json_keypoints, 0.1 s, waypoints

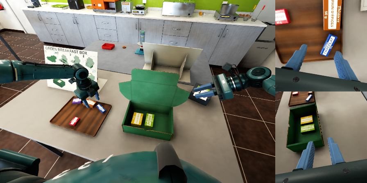R 535 -183 218, 4 80 -60, 100 -1 5, 30. L 466 359 97, 0 0 -100, 92 -40 0, 61. Base. Head 12 45. Camera 109 17 602, 69 15 -71, 21 -98 0
{"right": {"points": [530.6, -278.4, 289.8, 510.0, -182.4, 216.4, 560.2, -182.9, 218.9]}, "left": {"points": [465.2, 359.1, 217.2, 502.6, 342.6, 97.3, 428.7, 374.9, 97.0]}, "base": [0.0, 0.0, 0.000], "head": [0.211, 0.786]}

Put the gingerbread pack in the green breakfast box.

{"right": {"points": [530.1, -279.5, 288.2, 509.6, -183.4, 215.0, 559.7, -184.0, 217.3]}, "left": {"points": [498.0, 408.4, 215.1, 538.8, 400.3, 95.5, 460.0, 417.5, 94.7]}, "base": [-0.1, 0.2, 0.001], "head": [0.208, 0.784]}
